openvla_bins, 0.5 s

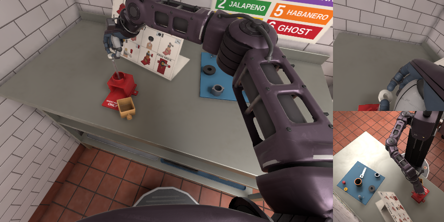R -187 -187 523, -31 71 63, -66 -64 40, 9, tips 14 24 91, 15 53 92, 5 37 57, -8 35 51, -18 34 46. Base. Head -2 57. Camera 514, 0 -54 -84

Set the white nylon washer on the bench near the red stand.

177 138 126 128 128 128 15 128 128 128 128 128 128 128 128 128 128 128 128 128 128 128 128 128 128 128 128
